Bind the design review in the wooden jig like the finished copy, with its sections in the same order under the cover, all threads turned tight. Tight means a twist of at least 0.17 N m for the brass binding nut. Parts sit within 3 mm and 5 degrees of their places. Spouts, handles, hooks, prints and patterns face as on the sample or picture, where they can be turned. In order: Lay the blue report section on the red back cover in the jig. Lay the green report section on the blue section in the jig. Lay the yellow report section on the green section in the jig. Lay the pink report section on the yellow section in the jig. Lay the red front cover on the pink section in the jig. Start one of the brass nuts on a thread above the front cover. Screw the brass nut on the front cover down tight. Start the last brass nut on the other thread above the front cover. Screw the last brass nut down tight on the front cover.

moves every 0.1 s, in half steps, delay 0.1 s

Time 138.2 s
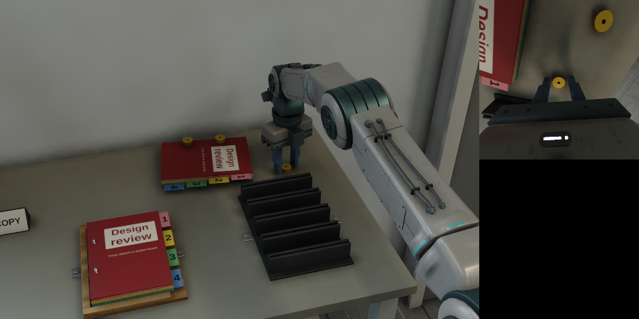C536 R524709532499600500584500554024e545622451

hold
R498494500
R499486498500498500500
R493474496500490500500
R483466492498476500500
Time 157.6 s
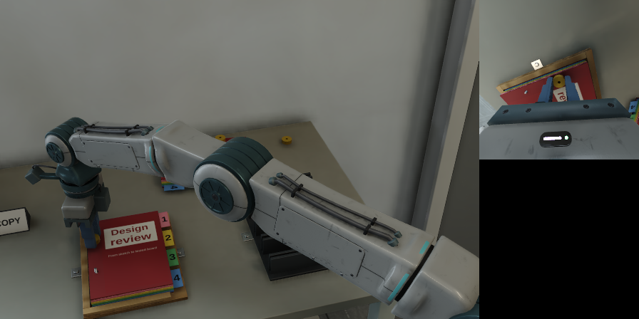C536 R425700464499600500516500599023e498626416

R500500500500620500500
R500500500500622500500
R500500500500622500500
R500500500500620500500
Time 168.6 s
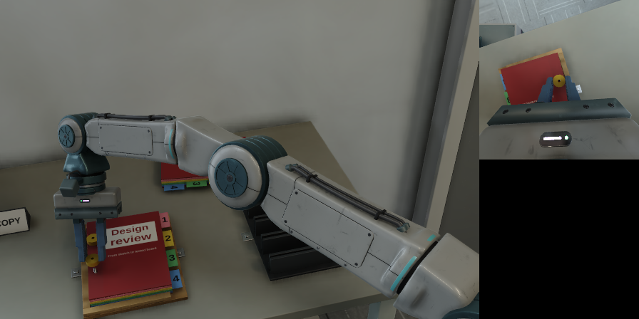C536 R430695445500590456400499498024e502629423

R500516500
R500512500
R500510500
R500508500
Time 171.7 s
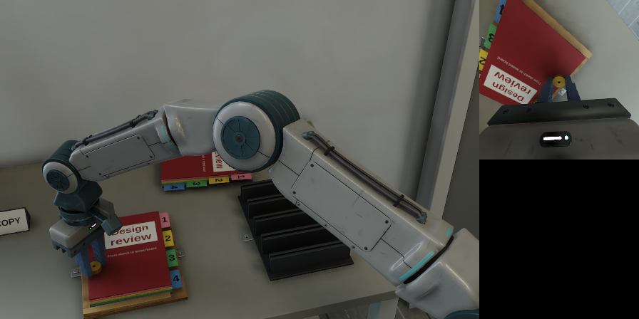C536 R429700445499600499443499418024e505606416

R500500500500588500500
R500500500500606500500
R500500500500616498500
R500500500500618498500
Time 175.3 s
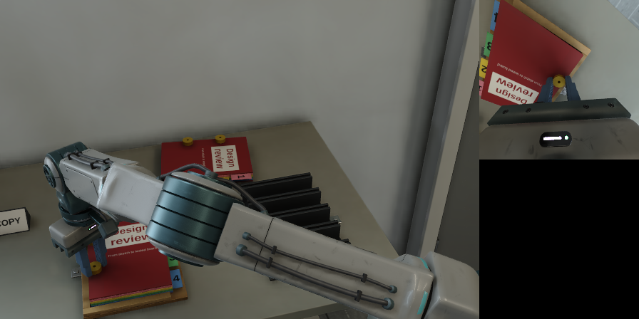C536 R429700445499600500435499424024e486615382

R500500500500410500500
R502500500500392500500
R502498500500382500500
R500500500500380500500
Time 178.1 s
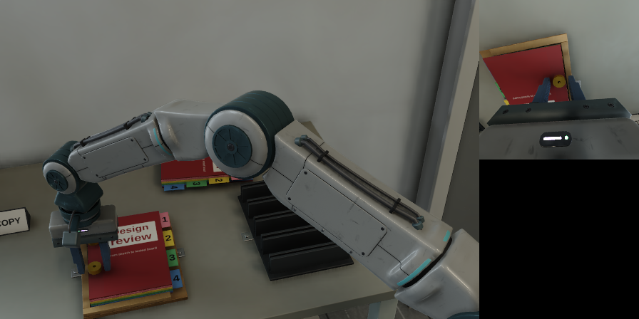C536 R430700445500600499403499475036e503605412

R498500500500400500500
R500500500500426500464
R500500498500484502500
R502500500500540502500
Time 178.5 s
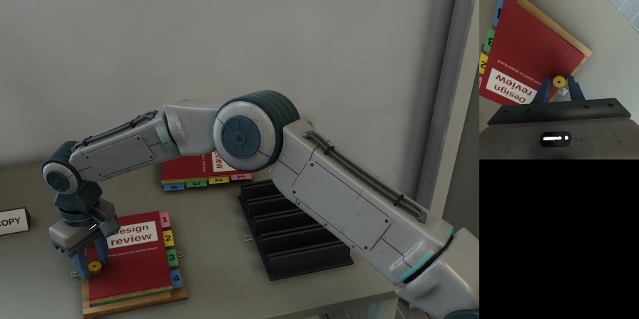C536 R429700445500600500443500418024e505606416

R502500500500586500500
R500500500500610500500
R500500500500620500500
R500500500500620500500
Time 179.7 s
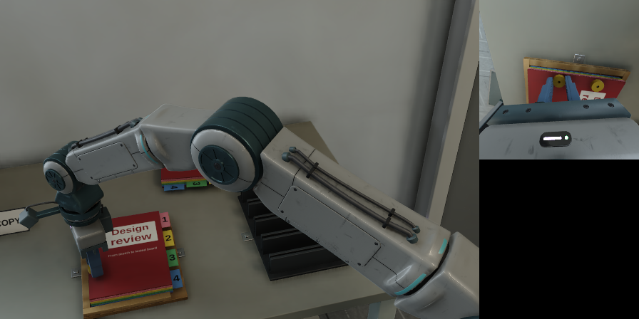C536 R430700445499600499466500594024e499604404

R500500500500620500500
R500500500500620500500
R500500502500620500500
R500500502500620500500
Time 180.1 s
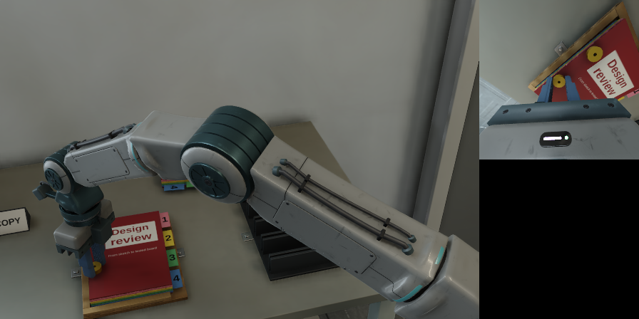C536 R430700445499600500549501587024e496604399

R500500502500618500500
R500500500500618500500e482512471
R500500500500620500500
R500500500500620500500
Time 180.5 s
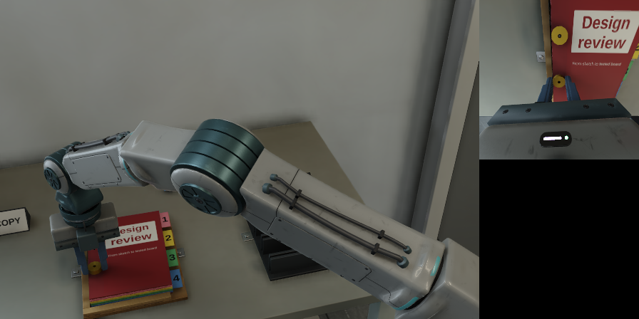C536 R429700445499600500598501521024e493606394

R500500500500620500500
R500500500500620500500
R500500500500620500500
R500500500500618500500
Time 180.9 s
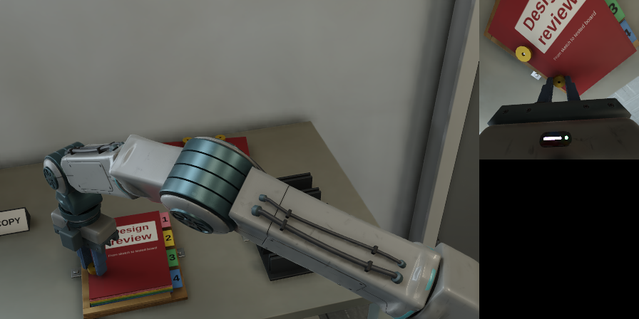C536 R429700445499600500580501440024e490609389

R502500500500618500500
R502500500500620500500
R502500500500620500500
R500500500500616500500
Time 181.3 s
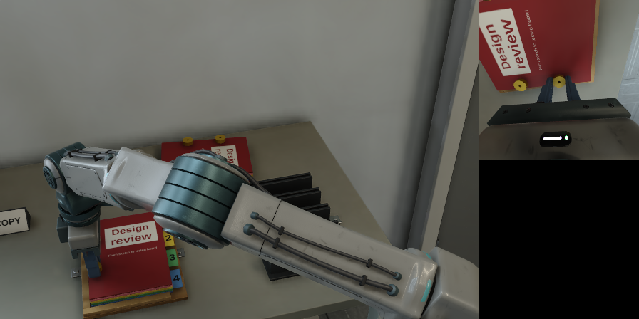C536 R429700445499600500508500400024e488612385

R500500500500600500500
R500500500500580500500
R500500500500546500500
hold
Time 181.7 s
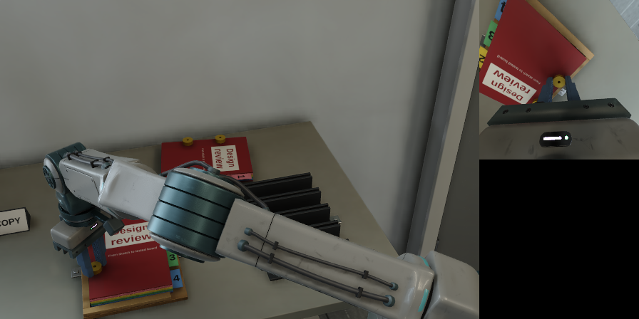C536 R429701445500600500441500419024e486614383

hold
hold
R500500500500472500512
R500500500500440500500
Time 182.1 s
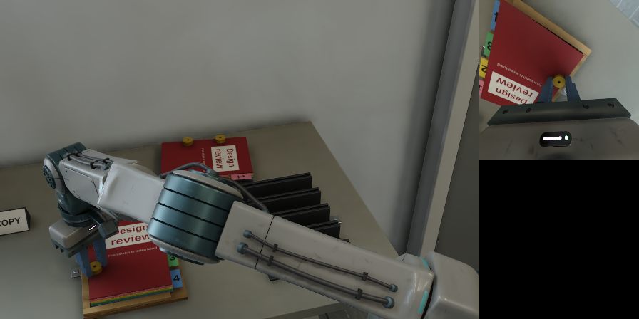C536 R429701445500600500435500424024e486615383

R500500500500410500500e504492507
R500500500500392500500
R500500500500382500500
R502498500500380500500
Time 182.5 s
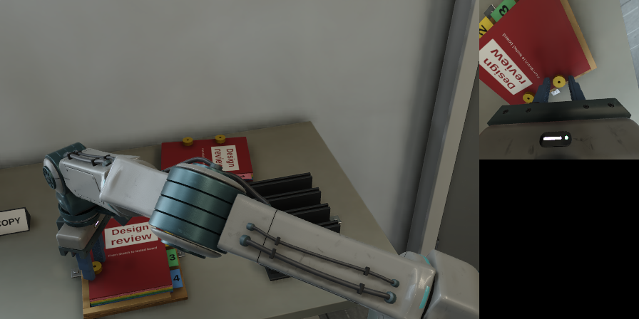C536 R429701445500600500487500401036e487613384

R502498500500380500500
R500500500498380500500
R500500500498380500500
R500500500500380500500
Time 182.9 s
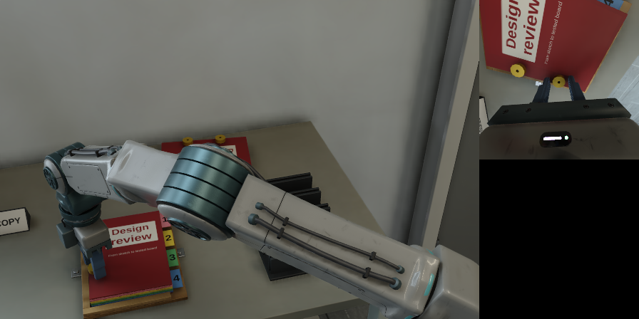C536 R429701445499600500566500425036e490609388

R500500500500380500500
R500500500500380500500
R500498502500382500500e510490517
R500498498500382500500
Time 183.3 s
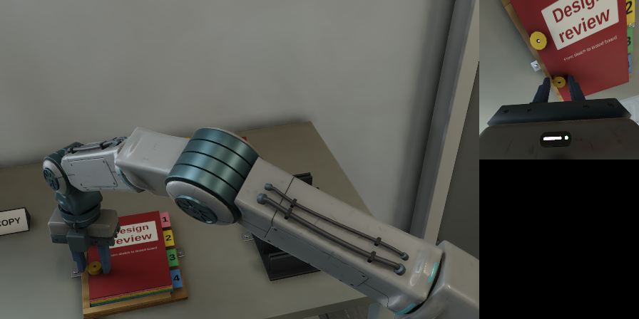C536 R429701445500600500600500500036e492607393

R500502498500380500500
R502502500500380500500
R501500502500380500500
R500498500500380500500
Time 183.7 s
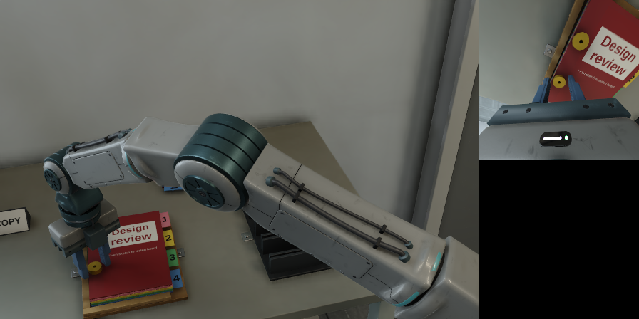C536 R430701445499600500566500575036e495605397

R500498500500380500500
R500500500500380500500
R500500500500380500500
R500500500500380500500
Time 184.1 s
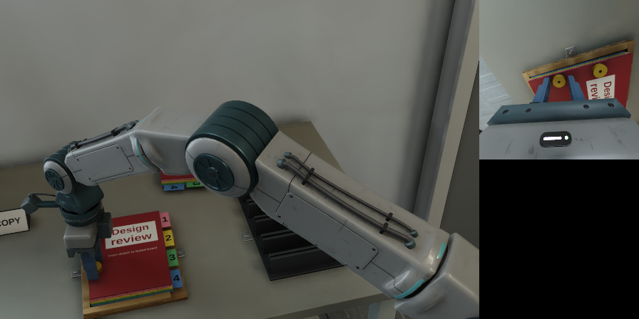C536 R430700445499600500486500599036e498604403

R500500500500380500500
R500500500500380500500
R500500500500382500500
R500500500500382500500
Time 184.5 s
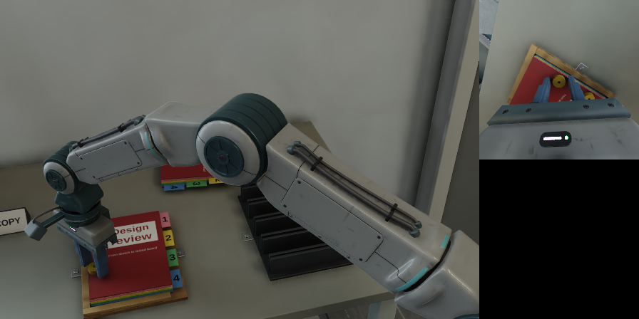C536 R429700445499600500416499555036e501604408

R502500500500380500500
R500500500500380500500e510504517
R500500498500380500500
R500500498500384500500
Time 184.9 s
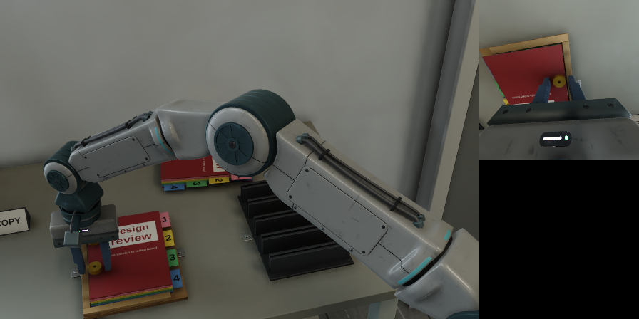C536 R430700446499600500404499473036e503605413

R500500500500400500500
R500500502500426500464
R500500500500482500500
R500500500500540500500
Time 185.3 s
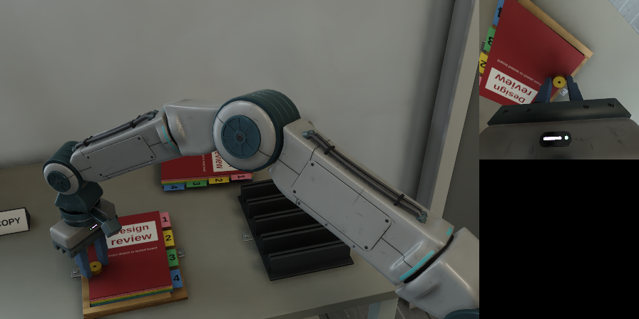C536 R430700445500600500444500417024e505606416

R500500500500586500500
R500500500500608500500
R500500500500618500500
R500500500500620500500
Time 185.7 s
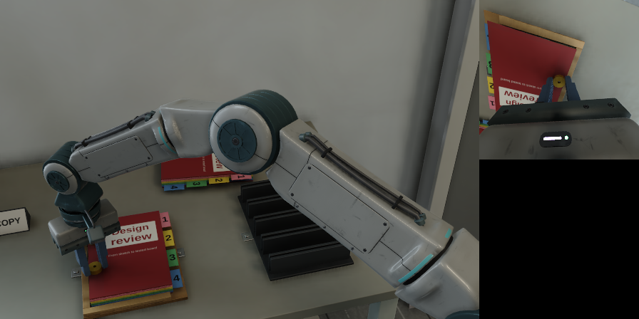C536 R430700445499600500412499453024e504605414

R500500500500620500500
R500500500500620500500
R500500500500620500500
R500500500500620500500
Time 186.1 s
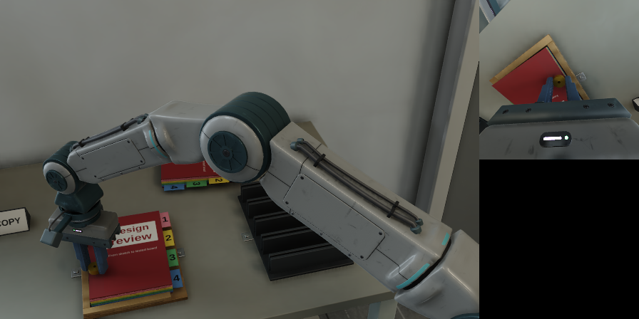C536 R430700445499600500406500535024e501604409

R500500500500620500500
R500500500500620500500
R500500500500620500500
R500500500500618500500
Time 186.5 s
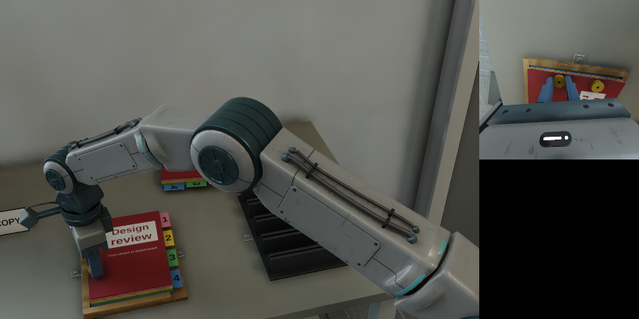C536 R430700445499600500465500594024e498604404

R500500500500618500500
R500500500500620500500
R500500500500620500500
R500500500500620500500
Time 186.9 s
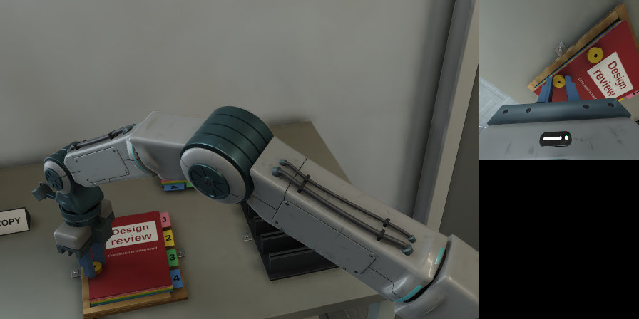C536 R430700445499600500547501588024e496605399

R500500500500620500500
R500500500500620500500
R500500500500620500500
R500500500500472500500
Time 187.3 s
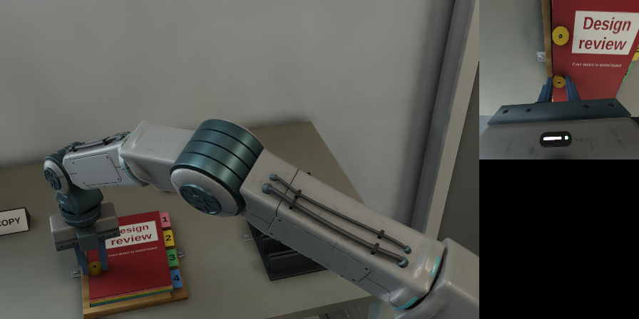C536 R429700445499600500597501523024e493606394

hold
hold
hold
hold
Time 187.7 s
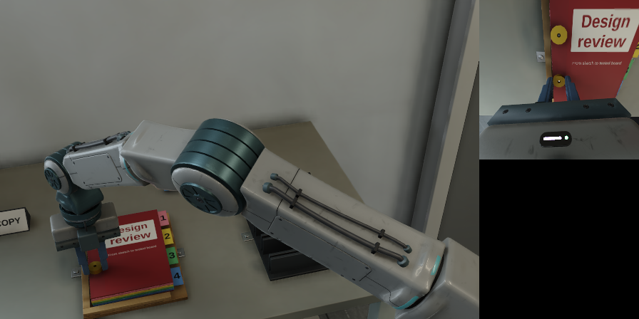C536 R430700445499600500594501534023e493606395

R498500500500522500500
R498500500500544500500
R500500498500538500500
hold
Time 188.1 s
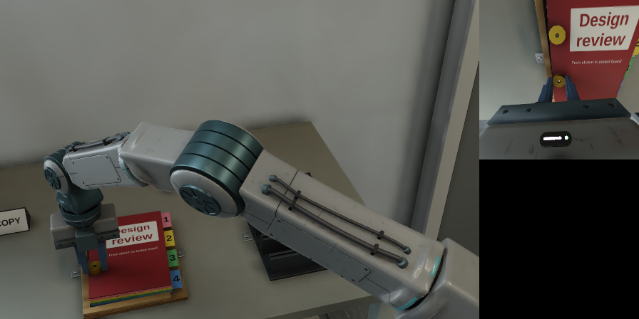C536 R430700445499600500598501521023e493606394

hold
hold
R500500500500504500523
hold
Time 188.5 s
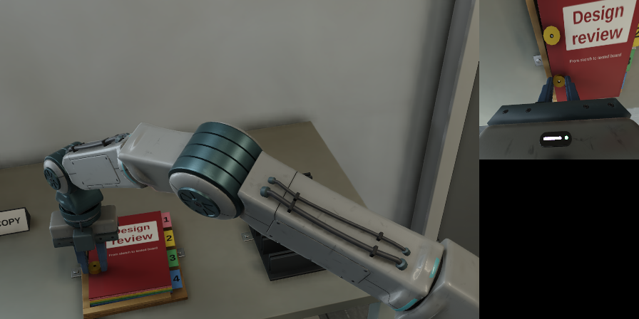C536 R430700445499600500599501515023e493606394

hold
hold
R500500500500502500500
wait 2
R502486500
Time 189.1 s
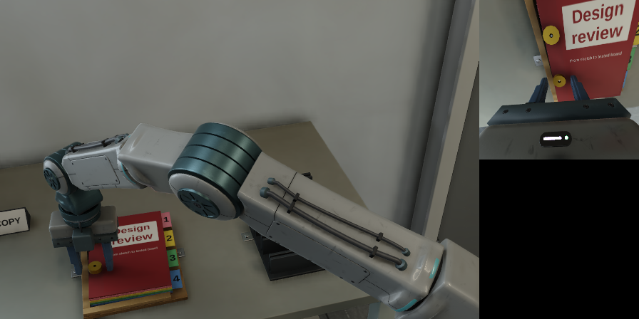C536 R429701445499600500599501513046e493606394

R502468500
R500438500
R500414500
R500400500
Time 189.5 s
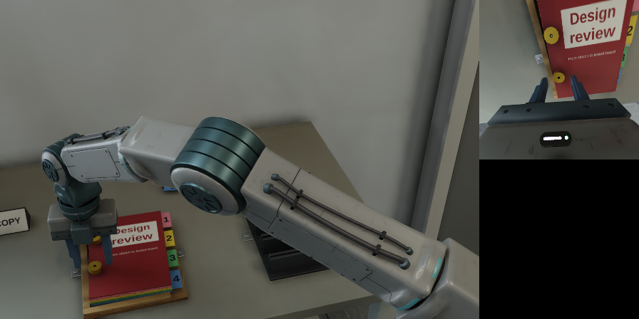C536 R429694445499600500599501513046e494603393

R502404500
R500428500
R500454500
R500478500
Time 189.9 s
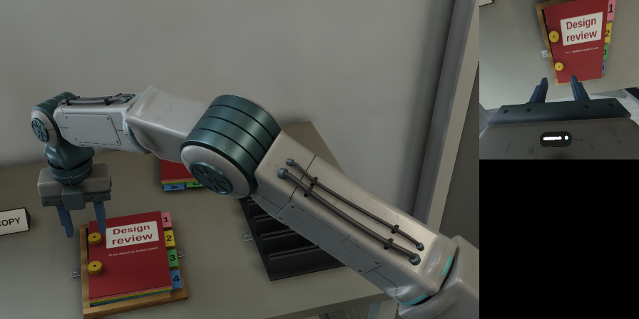C536 R430676445499600500599501513046e498596392

hold
hold
hold
hold
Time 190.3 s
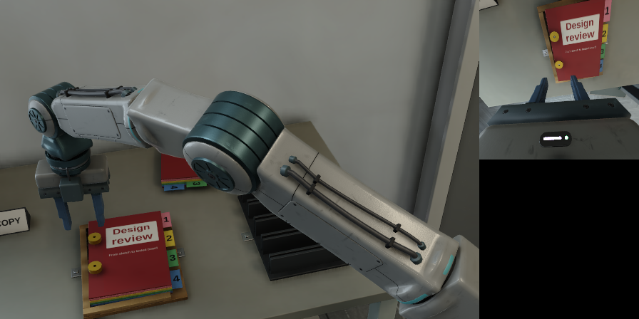C536 R430673445499600500599501513046e498595392

hold
hold
hold
hold
